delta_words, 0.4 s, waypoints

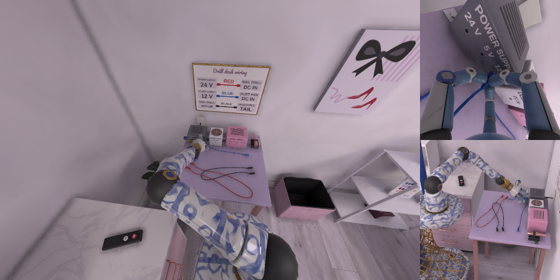R -58 699 661, 13 55 82, 89 -44 15, 7, tips 0 -14 132, 6 3 129, -12 6 132. Base. Head 4 46. Camera 743, 0 72 70, 100 0 0

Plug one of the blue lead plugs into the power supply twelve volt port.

R right 1 up 1 away 5 tipaway 1 close 7t500505497i500500500m506495495 B500500500
